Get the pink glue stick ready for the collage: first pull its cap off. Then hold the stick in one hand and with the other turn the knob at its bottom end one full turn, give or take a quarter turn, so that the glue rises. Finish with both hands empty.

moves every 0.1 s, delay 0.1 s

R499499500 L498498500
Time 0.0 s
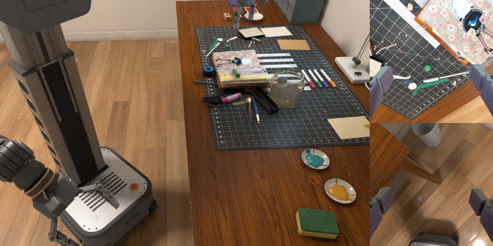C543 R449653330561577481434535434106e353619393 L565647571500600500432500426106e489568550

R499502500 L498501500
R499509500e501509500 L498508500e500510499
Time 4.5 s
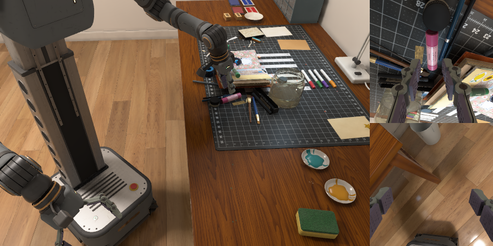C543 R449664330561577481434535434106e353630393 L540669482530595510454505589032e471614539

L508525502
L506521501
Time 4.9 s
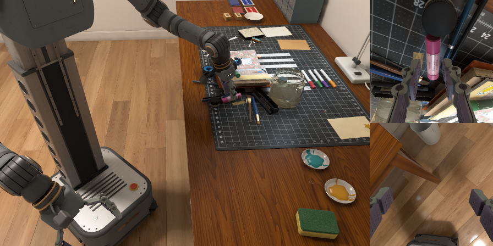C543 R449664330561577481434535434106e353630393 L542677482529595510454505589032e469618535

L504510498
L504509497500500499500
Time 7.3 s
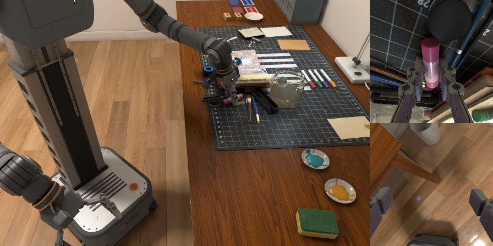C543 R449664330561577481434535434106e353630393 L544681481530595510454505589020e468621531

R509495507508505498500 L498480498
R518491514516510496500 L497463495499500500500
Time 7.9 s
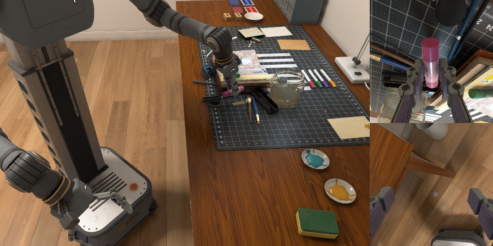C543 R457661335563577490428552453099e361631394 L543668479530595509453507588020e472617535

R545480534541524498460 L483472443479483506500
R546479534542524500466 L480485435476481507500
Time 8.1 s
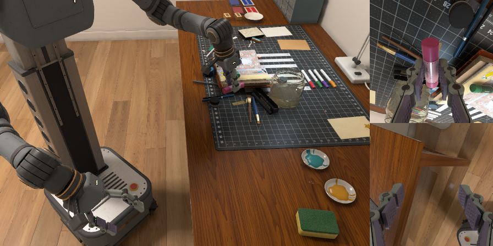C543 R464659340564577498425561475072e368631395 L542660472528596503448513584020e475616533

R546479533542524502500 L479492432475480508500
R545479533542523504500 L479497431475480510500
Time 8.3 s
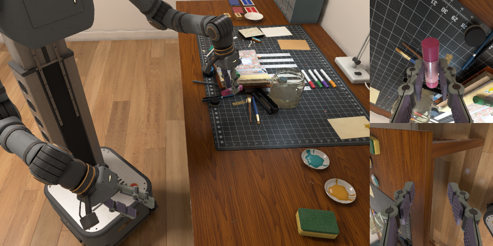C543 R471655346565576507424565500043e376630395 L539657462525597494439521576020e474619528

R545478534542523506500 L479498431475480511500
R545478534542522509500 L479499432476480513500
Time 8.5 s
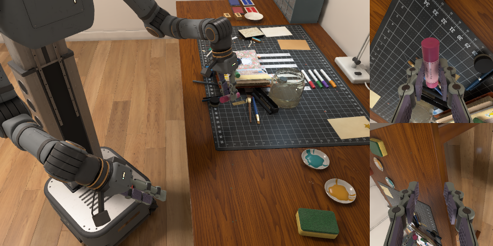C543 R479652351565574517424560525038e384629395 L535657451521596483430527566020e472623521

R545478534542522511500 L479499432476481514500
R545479534542521513500 L479499432477481515500
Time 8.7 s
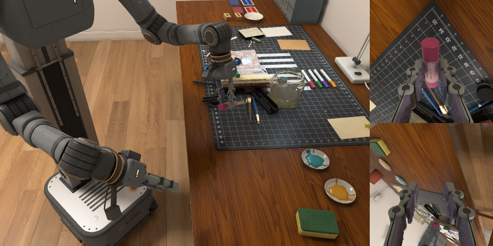C543 R487649356565572526427549548038e391626395 L532657440517595473421530553020e470627513

R545479534541521514500 L479499432477481516500
R545480534541520516500 L479499431478482518500
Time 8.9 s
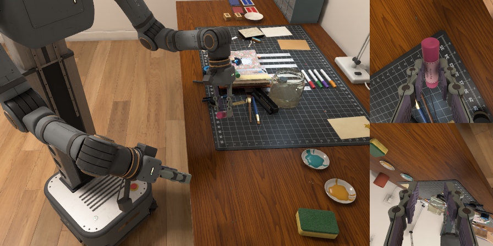C543 R494646361564569535431531566038e398622395 L529657429513592462413529541020e467629507

R543481534540519518500 L479498432479483519500
R540485533537517518500 L480499435480484519500
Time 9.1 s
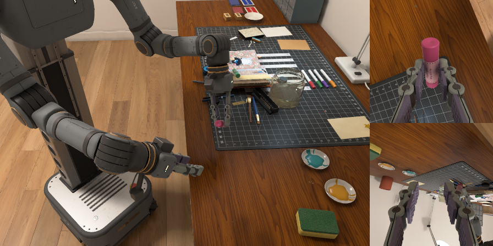C543 R502643367562565543438509578038e404618394 L526657418509588453407524528020e464630500

R534490530532514517500 L481498441482486518500
R523498523525511514500 L485499453486488515500
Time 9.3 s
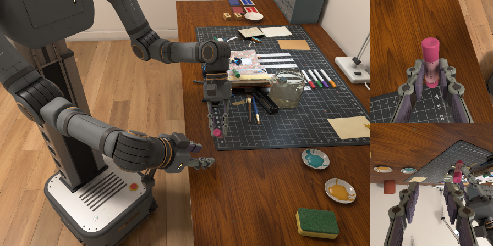C543 R509640372560561551446485583038e410612393 L522657407504583444403516517020e462631493

R512503517518508510500 L488498465489492512500
R504505509510505506500 L493499480
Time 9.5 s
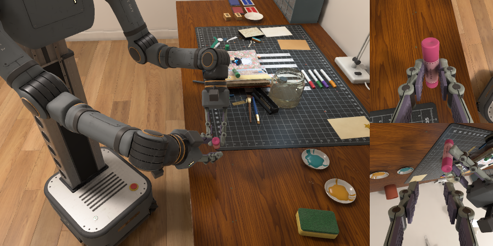C543 R514639377559558557453467582038e414608392 L520657398500578437401508509020e460631488

hold
R499501501 L498499498499499501500
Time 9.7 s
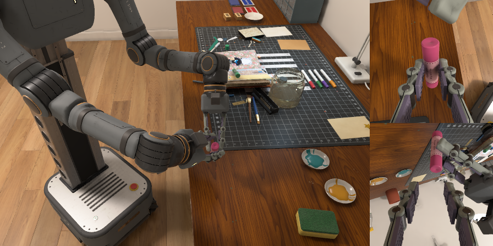C543 R516640379558556559458458580038e415607391 L518657394499575433400503505020e460631486

R498499501500500500500
hold
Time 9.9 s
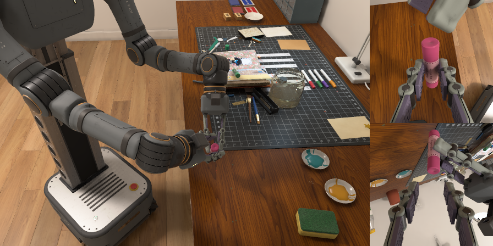C543 R516641379558555559459457580038e415606391 L518657393498574433400502505020e460631485

R498499500
hold
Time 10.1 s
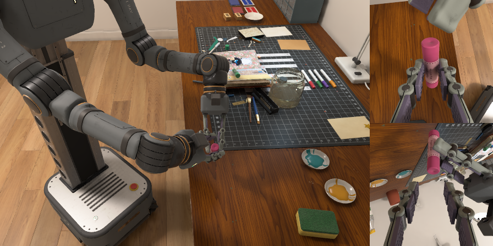C543 R516641379558556560459457580038e415606391 L518657393498574433400502504020e460631485

hold
hold
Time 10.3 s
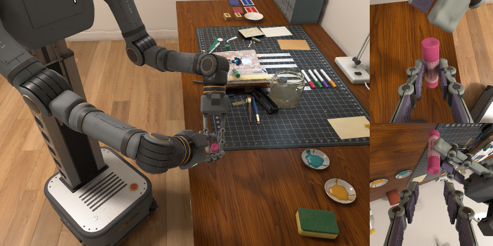C543 R516641379558556560459457580038e415606391 L518657393498574433400502504020e460631485

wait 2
R497498501
R497497502
hold
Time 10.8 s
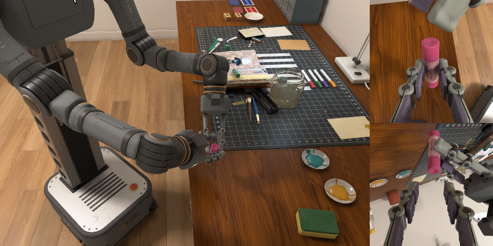C543 R516641379558556560459457580038e415606391 L518657393498574433400502504020e460631485

R498498501
hold
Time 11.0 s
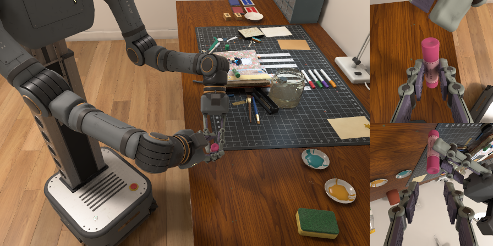C543 R515641379558556559459457580038e415607392 L518657393498574433400502504020e460631485

hold
hold
R499504504
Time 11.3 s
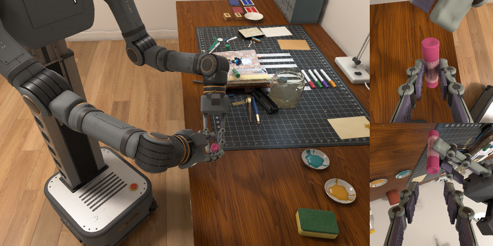C543 R515641379558556560459457580038e415607392 L518657393498574433400502504020e460631485

R499510508
R499517513
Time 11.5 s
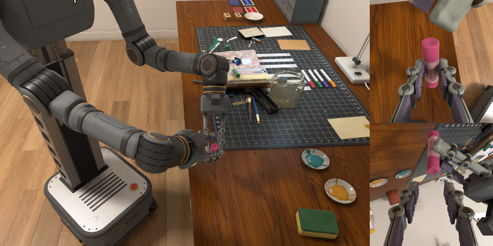C543 R515641379558556560459457580038e415607392 L518657393498574433400502504020e460631485

R499520515499500500500
R499519514
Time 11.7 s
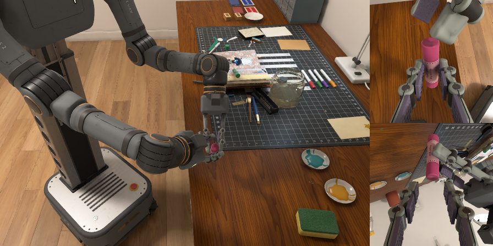C543 R515644381558555560459457580038e415608393 L518657393498574433400502504020e460631485

R499515511
R499509507
